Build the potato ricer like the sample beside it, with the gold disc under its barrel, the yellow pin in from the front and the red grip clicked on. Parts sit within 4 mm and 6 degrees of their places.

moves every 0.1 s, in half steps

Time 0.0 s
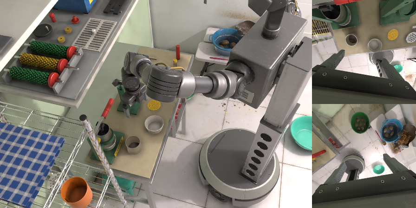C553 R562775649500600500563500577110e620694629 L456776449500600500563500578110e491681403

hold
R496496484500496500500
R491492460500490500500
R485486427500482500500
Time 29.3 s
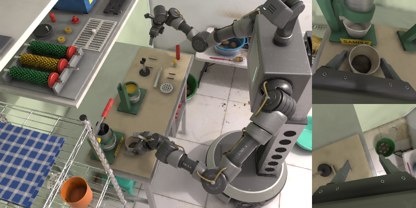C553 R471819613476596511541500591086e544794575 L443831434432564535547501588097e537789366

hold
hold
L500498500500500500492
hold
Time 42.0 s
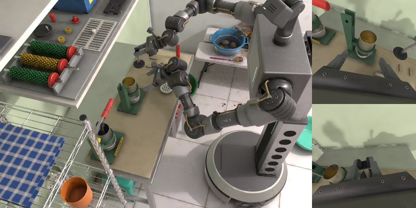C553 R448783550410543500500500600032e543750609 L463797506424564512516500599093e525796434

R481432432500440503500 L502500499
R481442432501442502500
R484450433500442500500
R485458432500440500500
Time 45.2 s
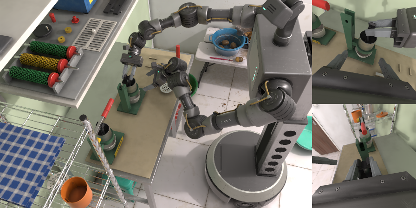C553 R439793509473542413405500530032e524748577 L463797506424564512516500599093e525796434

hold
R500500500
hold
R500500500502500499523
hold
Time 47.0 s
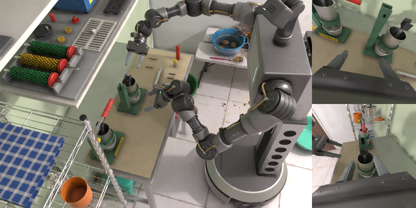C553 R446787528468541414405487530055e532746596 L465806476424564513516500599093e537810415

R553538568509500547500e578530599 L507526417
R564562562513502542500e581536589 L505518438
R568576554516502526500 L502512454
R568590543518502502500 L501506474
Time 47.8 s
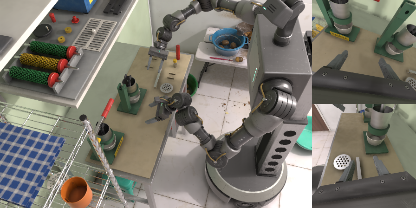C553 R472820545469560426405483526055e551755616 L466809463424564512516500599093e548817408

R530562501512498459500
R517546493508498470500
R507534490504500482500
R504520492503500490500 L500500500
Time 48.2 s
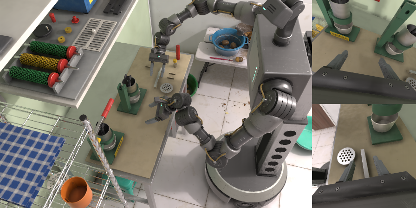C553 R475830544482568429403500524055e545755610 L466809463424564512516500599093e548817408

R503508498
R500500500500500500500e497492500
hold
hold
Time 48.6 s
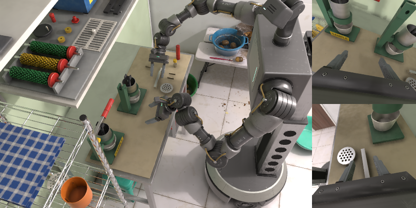C553 R475830543482568429403500524055e544754609 L466809463424564512516500599093e548817408

R499510491500500500481
R497522482
R496530481
R494528482501500502500
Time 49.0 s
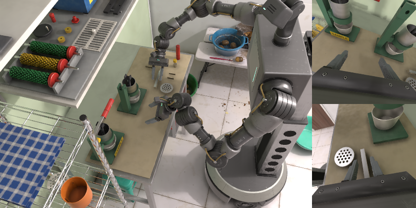C553 R474835540482568429403500524036e543757607 L466809463424564512516500599093e548817408

R496526484
R498522487
R500512493
hold
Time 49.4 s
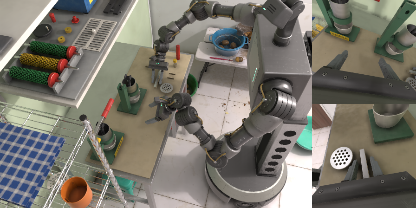C553 R474838538482568429403500524036e542760604 L466809463424564512516500599093e548817408

R500500500
hold
R500500500500500500492
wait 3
R500500500500500500492
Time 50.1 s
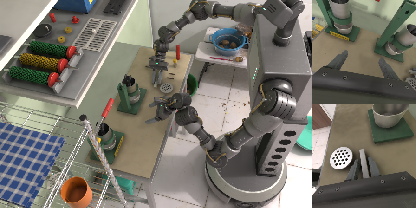C553 R474838538482568429403500524028e542760604 L466809463424564512516500599093e548817408

hold
R500500500500500500492
hold
R500500500500500500494
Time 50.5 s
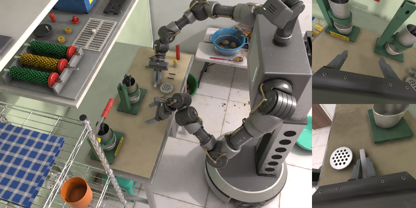C553 R474838538482568429403500524014e541760604 L466809463424564512516500599093e548817408

hold
hold
hold
R500476500
R504454495497498500500
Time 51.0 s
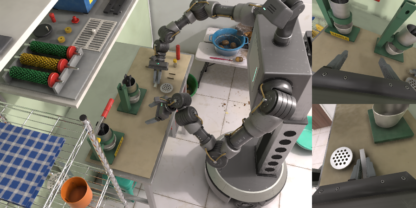C553 R474837538482568429403500524014e542760605 L466809463424564512516500599093e548817408

R513436476484492494500
R526430454466486487500
R533432437456480483500
R534436427452478481500
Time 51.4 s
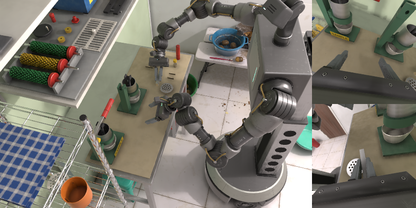C553 R478824530494553416402511514014e542759605 L466809463424564512516500599093e548817408

R530438422452478481500
R528432419450478479500
R520426414452478481500
R509418413453480482500
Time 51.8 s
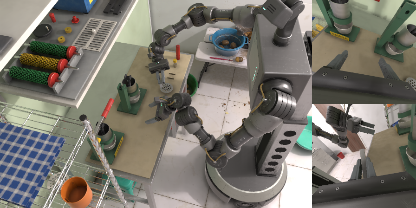C553 R484810513514520403404527492014e537766596 L466809463424564512516500599093e548817408

R490414414464486484500
R471414422477492489500
R448418434496500498500
R428424451513508505500
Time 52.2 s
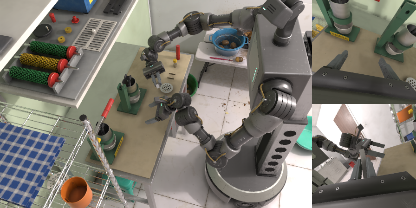C553 R478792496521501402407531480014e530766582 L466809463424564512516500599093e548817408

R413434471531516509500
R405448487542522514500
R402460501547524518500
R405470509550524518500
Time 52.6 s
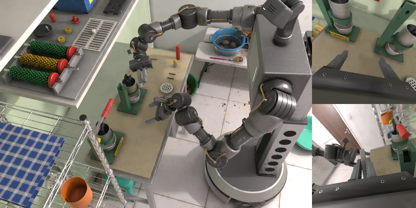C553 R458781493507529404403525501014e522746572 L466809463424564512516500599093e548817408

R413482516550526518500
R419490521548524519500
R433498523543520516500
R443504524537518513500e495458452
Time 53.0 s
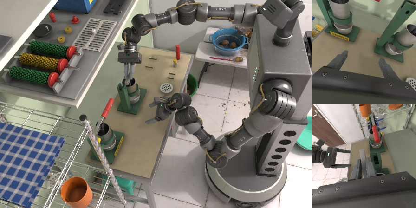C553 R442778497487558420403509522014e519731560 L466809463424564512516500599093e548817408

R461514518527514510500
R473520514517510507500
R487516509
R496506505504502502500
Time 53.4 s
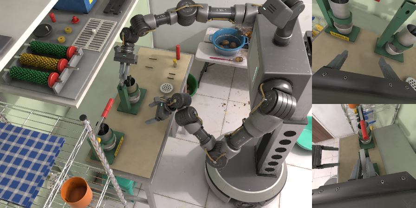C553 R435781499478568430405501530014e518728555 L466809463424564512516500599093e548817408

hold
hold
hold
hold
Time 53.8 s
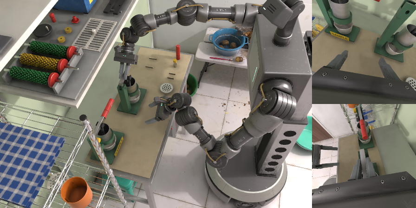C553 R435781499478568430405500530014e519728555 L466809463424564512516500599093e548817408

R502504499500498500500
R504508499
R504510499
R501510502
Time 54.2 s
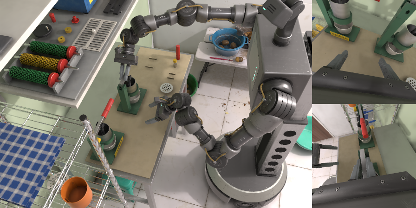C553 R436783499478568430404500530014e518729556 L466809463424564512516500599093e548817408

R500508500
R500508500502500499500
hold
hold
R500506500
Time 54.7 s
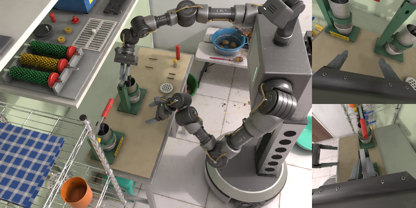C553 R436783499478567429404500529014e518730555 L466809463424564512516500599093e548816408

R498504501
hold
hold
hold
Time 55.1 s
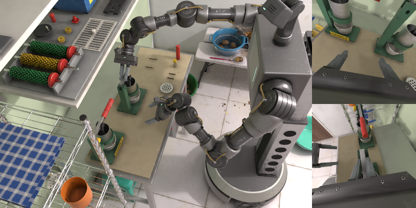C553 R435784499479568430404500529014e518730554 L465810463424564512516500599093e548817408

R503500500
hold
hold
hold
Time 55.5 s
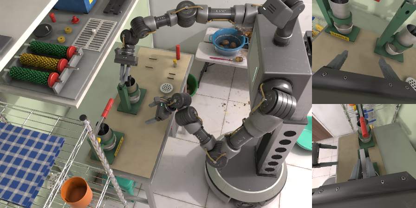C553 R436784499479568430404500529014e518730555 L466809463424564512516500599093e548817408

R500510500
R500522500
R500526497
R499522496
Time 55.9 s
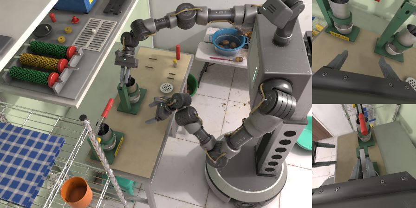C553 R435789499479568430404500529014e518733554 L466809463424564512516500599093e548817408

hold
R500502500
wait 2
R500502500500500500520
hold
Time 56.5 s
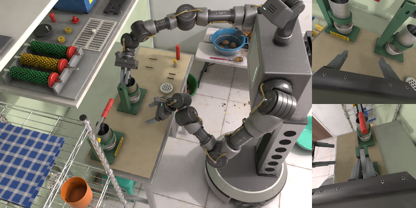C553 R435790499478568430404500529014e518734553 L466809463424564512516500599093e548817408

hold
hold
hold
hold
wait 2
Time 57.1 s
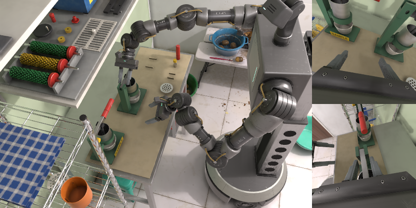C553 R435790499478568430404500529034e518734553 L466809463424564512516500599093e548817408

R506484515 L506510481
R512468533 L513520456
R518460549502498503500 L523532432
R525468556503496508500 L528538419
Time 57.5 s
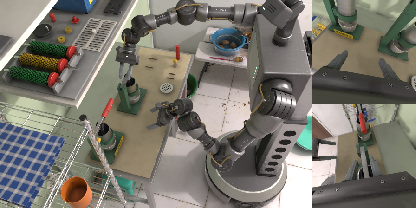C553 R437785505478568430404499529034e519730562 L468813455424564512516500599093e555820405

R539478571511492522500 L525538418
R554488582518488536500 L522534428
R569494593526484543500 L518526446
R579502593532484541500 L513516463
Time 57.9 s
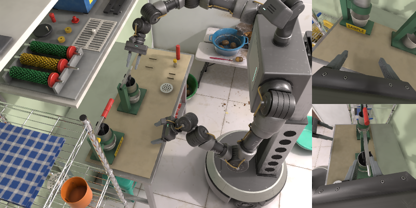C553 R447782521467571437406474520034e529725590 L472821440424564513516500599093e572827408

R582512587534484534500 L506506478
R583522581537486525500
R583530581539488516500
R584538583540490508500
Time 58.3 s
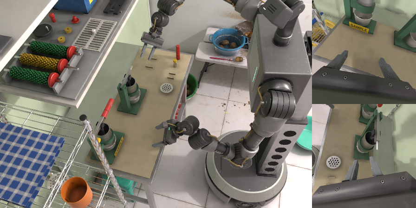C553 R465786539457578454412452501034e543720609 L473822437424564512516500599093e575828411

R585546581540490498500
R586552579540488491500
R584560575539488482500
R582566574539488475500
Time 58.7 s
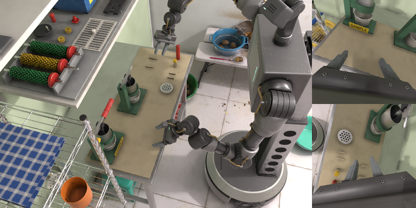C553 R483796556464590474411459481034e550718616 L473822437424564512516500599093e574828411

R581572568536486467500e487490485
R577576563532486462500e475496476
R563572551526488464500e469506471 Le499500498
R550564538521490468500
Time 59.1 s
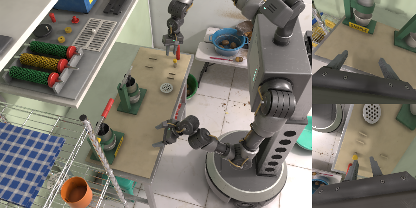C553 R499811569488599493407486466034e547717613 L473822437424564512516500599093e574827409

R532550524514494478500
R518540514508496487500
R509522506504498492500
hold
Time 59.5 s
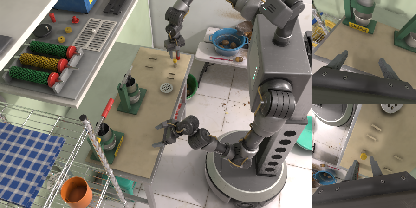C553 R503820573500600500408500462034e543721609 L473822437424564512516500599093e574828410

R500500500500500500500
hold
R500502500500500500511
R500520500
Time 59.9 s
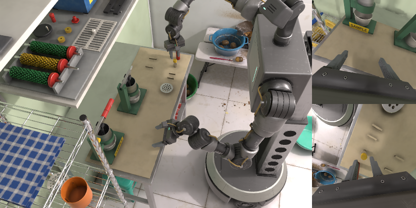C553 R503820573500600500408500462034e543721609 L473822437424564512516500599093e574828410

R499538498
R499546498498500501500
R499540498
R503524500
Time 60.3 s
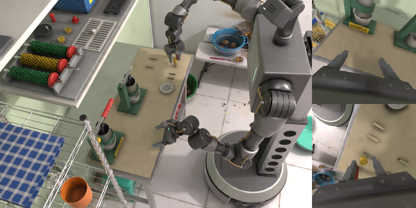C553 R503829573500600499408500462045e541727609 L473822437424564512516500599093e574828410

R500508500
hold
hold
R502500499500500500460
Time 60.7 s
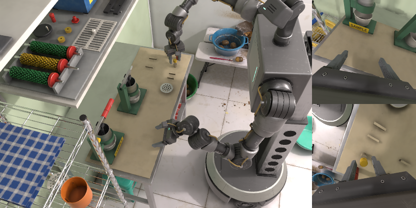C553 R503830573500600499408500462045e541728609 L473822437424564512516500599093e574828410

R500500500500500500460
R500498500501500502460
R500498500501500502460
R500500500500500500472
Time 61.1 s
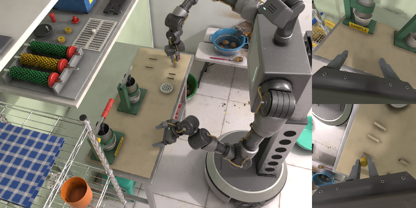C553 R503829573499600500408499462020e541728609 L473822437424564512516500599093e574828410

hold
hold
hold
R500482500
R502462499
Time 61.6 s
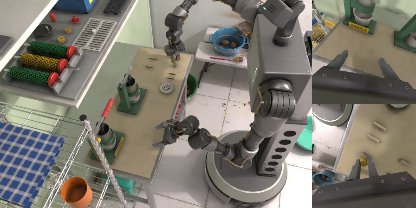C553 R503828573499600500408499462020e542727609 L473822437424564512516500599093e574828410

R500450497
R499450491497504502500e510464503
R488446469488514511500
R478444445481526521500
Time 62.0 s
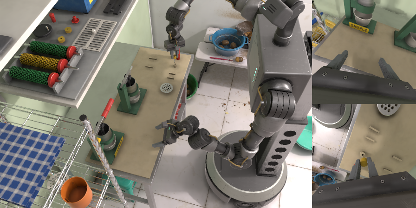C553 R502818570496600496406495466020e544720610 L473822437424564512516500599093e574828411

R469452426474534529500
R465458417469538532500
R463466414467538533500
R461470412467540533500
